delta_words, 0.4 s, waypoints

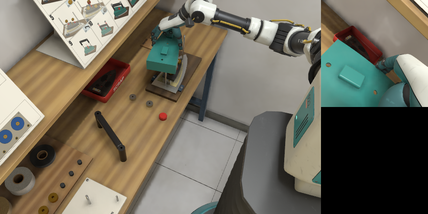R 35 810 931, -2 100 -7, -97 0 24, 89, tips 14 -4 125, 24 102 125, 6 98 126, -10 42 56, -22 42 51. Base. Camera 1035, 1 79 61, 100 -1 0

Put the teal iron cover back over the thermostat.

R right 36 down 6 away 44 cw 12 close 15t502533501i499481503m500483499r500500500l501499501 B500500500
